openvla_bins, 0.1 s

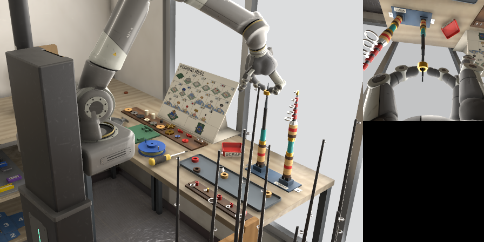R 319 -115 1576, 30 69 65, -70 -31 64, 18, tips 0 -23 158, 30 102 174, 0 18 160, -30 95 176. Base. Camera 856, 1 -92 -39

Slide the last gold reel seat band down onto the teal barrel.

128 141 133 128 128 128 5 128 128 128 128 128 128 128 128 128 128 128 128 128 128 128
